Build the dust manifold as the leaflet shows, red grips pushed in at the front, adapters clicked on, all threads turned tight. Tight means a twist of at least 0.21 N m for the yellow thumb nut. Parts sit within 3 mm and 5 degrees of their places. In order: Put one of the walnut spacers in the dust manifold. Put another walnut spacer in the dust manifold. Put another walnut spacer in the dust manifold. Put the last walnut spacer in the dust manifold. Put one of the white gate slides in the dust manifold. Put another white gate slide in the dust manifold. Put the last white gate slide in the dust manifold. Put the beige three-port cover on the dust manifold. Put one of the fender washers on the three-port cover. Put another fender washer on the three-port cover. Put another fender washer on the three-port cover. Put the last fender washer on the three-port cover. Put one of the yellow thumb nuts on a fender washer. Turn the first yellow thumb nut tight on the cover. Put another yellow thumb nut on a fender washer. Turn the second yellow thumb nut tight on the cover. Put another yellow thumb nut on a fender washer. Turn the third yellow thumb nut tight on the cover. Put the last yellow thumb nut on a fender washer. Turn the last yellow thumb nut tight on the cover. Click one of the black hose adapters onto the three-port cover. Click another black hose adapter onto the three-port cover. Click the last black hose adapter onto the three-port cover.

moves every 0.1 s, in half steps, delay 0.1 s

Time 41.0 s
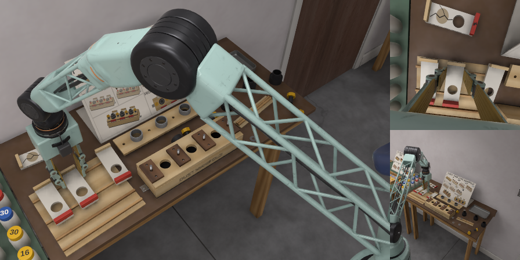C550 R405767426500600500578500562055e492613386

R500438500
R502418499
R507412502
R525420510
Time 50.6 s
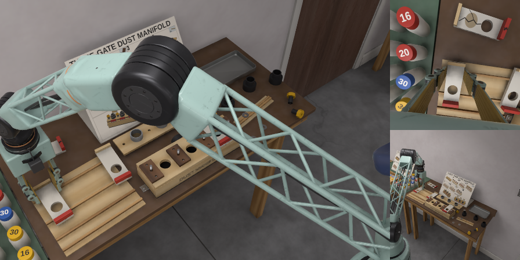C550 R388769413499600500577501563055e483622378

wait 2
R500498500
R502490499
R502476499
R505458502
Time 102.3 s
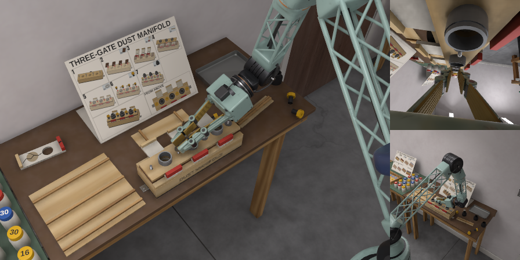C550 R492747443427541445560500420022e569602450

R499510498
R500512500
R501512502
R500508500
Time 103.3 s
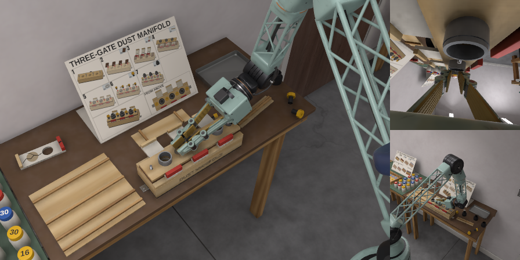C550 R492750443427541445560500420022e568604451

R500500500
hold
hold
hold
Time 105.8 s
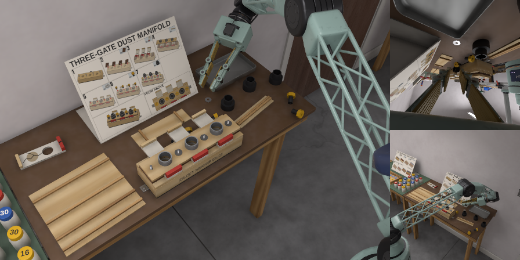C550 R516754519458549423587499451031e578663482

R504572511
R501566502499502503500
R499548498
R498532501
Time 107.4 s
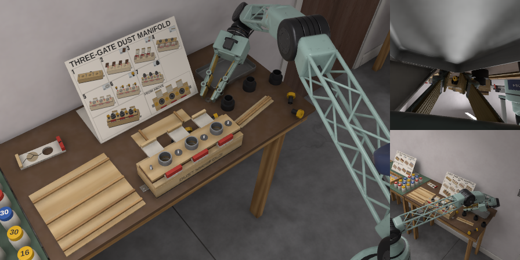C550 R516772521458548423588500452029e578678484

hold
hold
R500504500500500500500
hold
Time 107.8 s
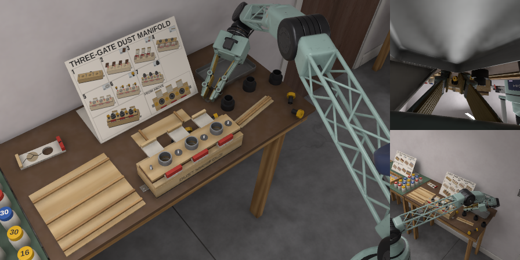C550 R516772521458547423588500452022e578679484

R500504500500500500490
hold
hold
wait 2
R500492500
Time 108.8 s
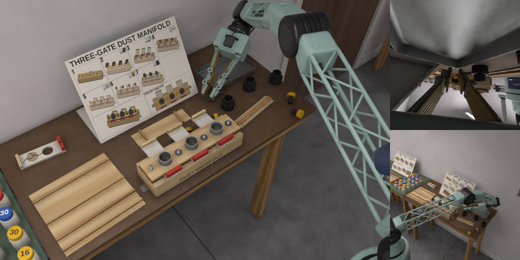C550 R516766521458547423588500452022e578672484

R490428484506488498500
R478440461506482498500
R463456441507478495500
R450472422507472495500
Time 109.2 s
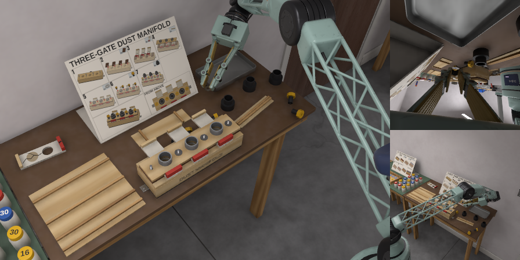C550 R513753516464551422591502459022e572656478

R444482412509470495500
R443486408507470495500
R443486408505470496500
R443488408505470496500
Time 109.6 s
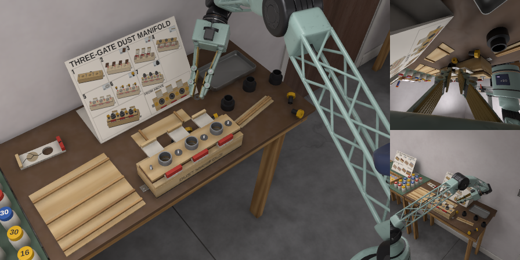C550 R502749497481556419598501478022e556644468

R442488406503470497500
R442486406501470497500
R441486408499472498500
R443488408497472497500
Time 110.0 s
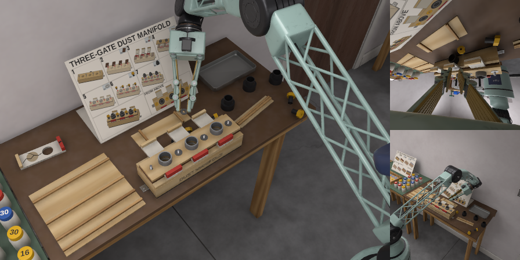C550 R490746477499558419600500499022e540636456

R443488408497472497500
R443488408495472498500
R443486408493472498500
R443486410490472497500
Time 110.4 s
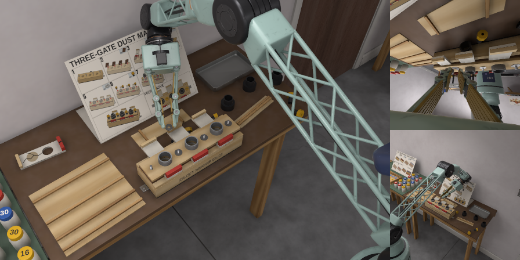C550 R478743457517557419598498520022e524634444

R445488409489474498500
R453496408489476498500
R468504414489478498500
R488518428489484498500
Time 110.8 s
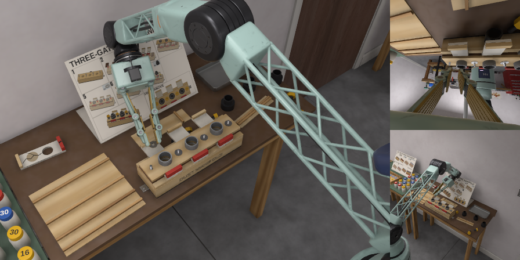C550 R467741438534551421592498538022e509637432

R503528448491490499500
R509526471496496499500
R505518490
R501508497500500500500
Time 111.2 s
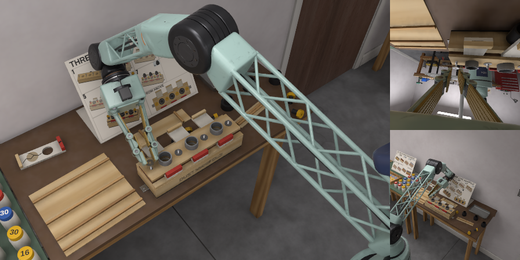C550 R467746428540547421589499545022e505639430

hold
hold
hold
hold
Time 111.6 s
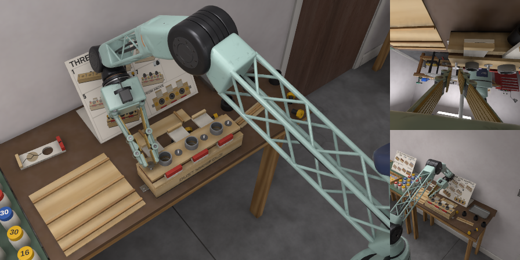C550 R467747428540547421589499545022e505640430

R502500499
R502502499
R501504497
R499508498
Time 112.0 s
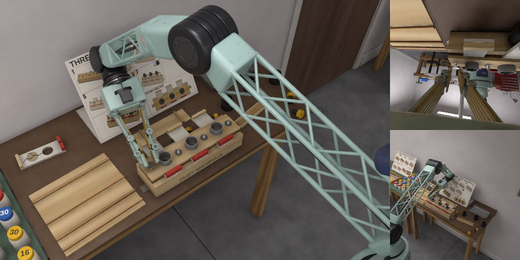C550 R467747428540547421589499545022e505639430

R500510500
R500514500
R500516500
R500514500
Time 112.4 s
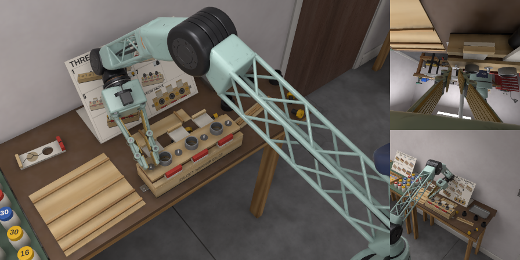C550 R467750428540547421589499545022e504641430

R500510500
hold
hold
R500500500501500502500
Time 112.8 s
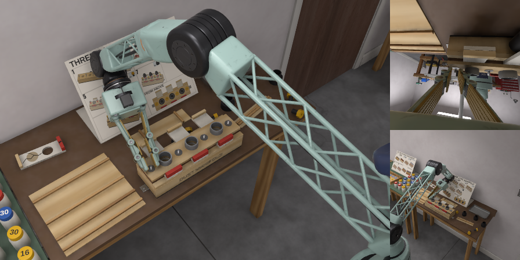C550 R467751428540547421589499545022e504642430

hold
hold
hold
R500500500499500498510
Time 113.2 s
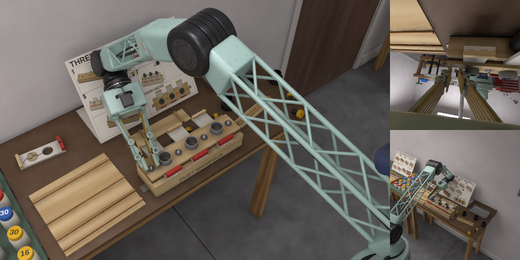C550 R467751428540547422589500545022e504642430

R500500500500500500506
R500500500500500500500
hold
hold
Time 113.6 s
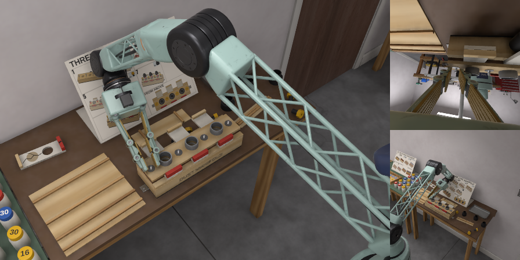C550 R467751427540547422589499545027e504642430

R503492501
R503480501
R504460505
R504448511503500501513
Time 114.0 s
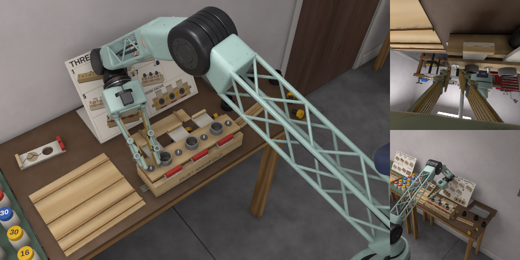C550 R468747428540547421589499545028e505639430

R511452532508502504500
R523468553510502505500
R533490577513502506500
R537506589515502507500
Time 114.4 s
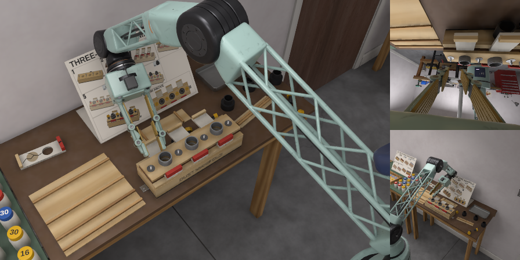C550 R472740439537554425590499544041e512631432

R540514596518504509500
R540516596520504510500
R542516596520502510500
R540514596522502509500
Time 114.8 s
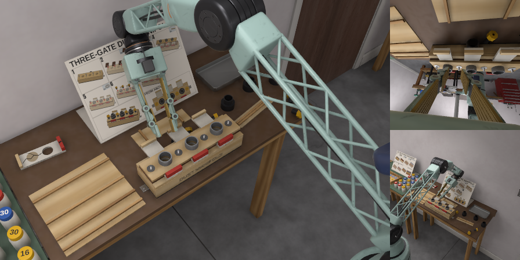C550 R480743459531565431591500541041e522629440

R539516599522502509500
R539516594522502509500
R535528583520502508500
R529540570517502507500
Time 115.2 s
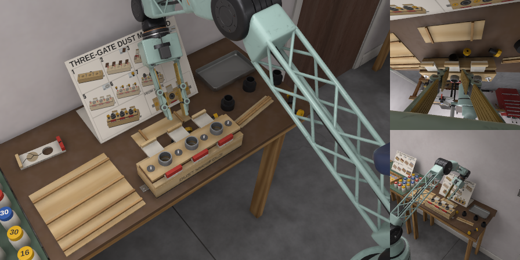C550 R489747479524575439592501538041e530628446

R518558547512500504500
R509568525509500501500
R501560508
R501542502
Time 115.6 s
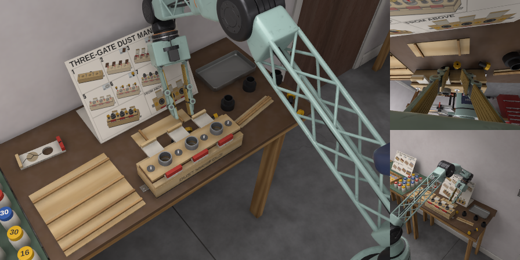C550 R491759485523579442593501538041e531634450

R500520500
hold
hold
R500500500501500502500
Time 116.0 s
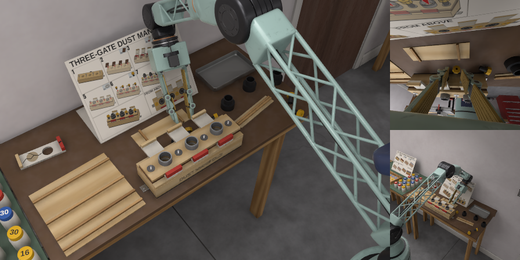C550 R491762486523579443593500538041e531635450

hold
hold
R501506502499504498500
R505514502497508497500
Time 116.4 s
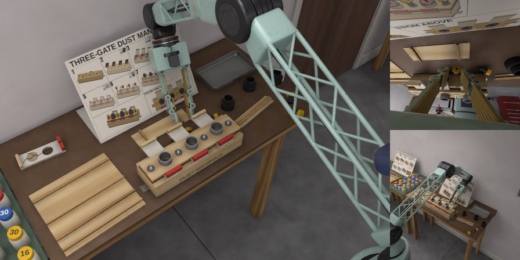C550 R491762486522579443593501537041e531635451

R510524499497512497500
R516530490495512498500
R516532478497508497500
R512532473497504499500
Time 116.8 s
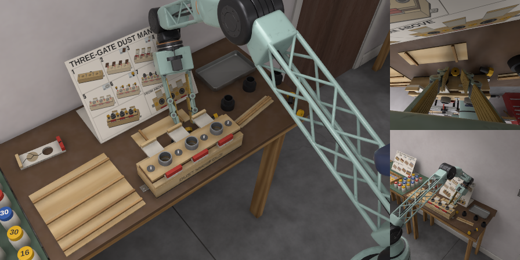C550 R494768484520577439595499530041e533638453

R507520477500502500500
R504512488
R502504493
hold
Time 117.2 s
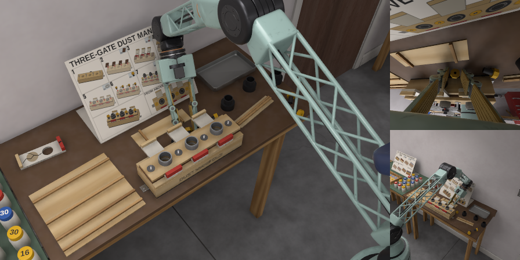C550 R495771480519577439596499529041e533637453

hold
R500502500500500500480
hold
hold
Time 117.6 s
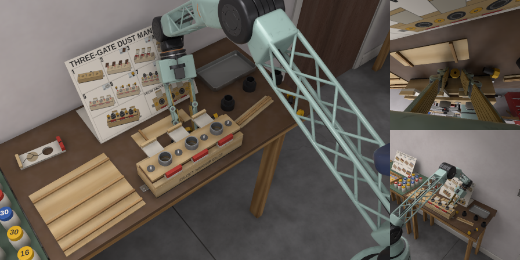C550 R495771480519577439596500529036e533637453

hold
hold
hold
R501500502
R498496507500500500490
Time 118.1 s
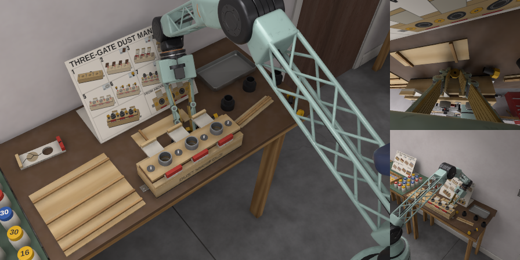C550 R495771480519577439596499529028e533637453

R495488517
R491474529502500499500
R487462541503500501500
R484450552507500502500
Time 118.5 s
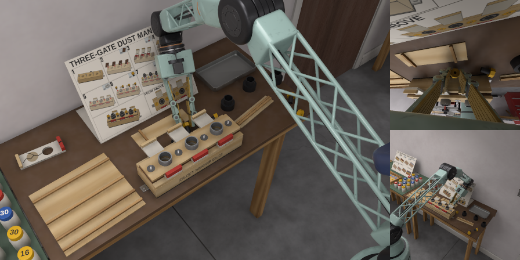C550 R493766486519578440596499529028e533638453

R482442557512500504500
R481430555521500505500
R480428547527500505500
R479440518530500507500
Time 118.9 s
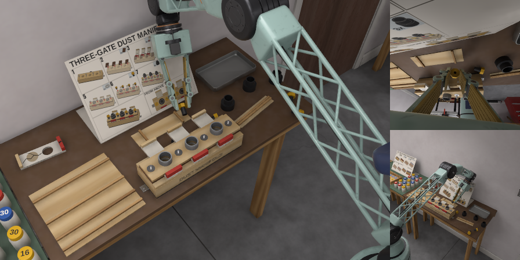C550 R489752497516585450596499528028e535630451

R478456484532500508500
R479470452533500510500
R481478434533500510500
R483484426532500508500
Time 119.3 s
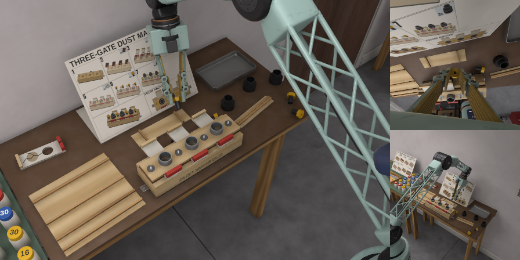C550 R485746489510595470596499528028e537605434

R481482420534500507500
R479480414535500509500
R477482409536500511500
R478482406536500511500
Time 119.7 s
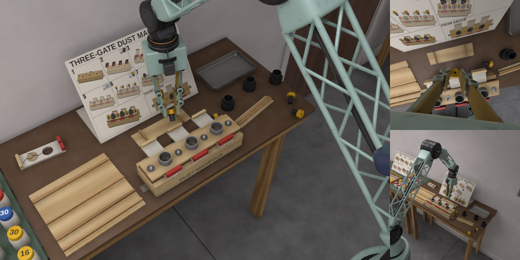C550 R481743471503600495596498527028e540582410

R479482408535502509500
R479482414532502508500
R481486426528500507500
R485490438523500505500
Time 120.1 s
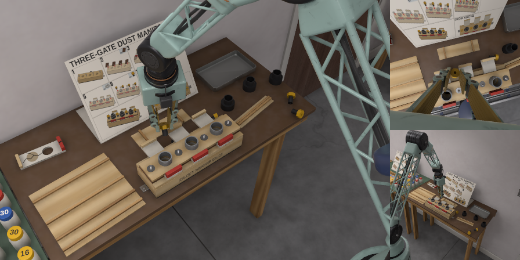C550 R476740453496598521597499526028e541568388

R487492445518500504500
R487492450518500504500
R487492451517502505500
R488492453517502505500
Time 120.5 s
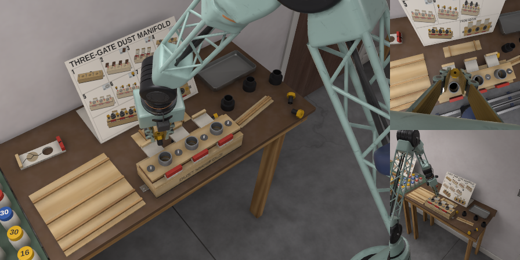C550 R474738442492594535597499526028e540564376

R491492456516500503500
R489494457517500505500
R489498455518502504500
R489498455518502504500
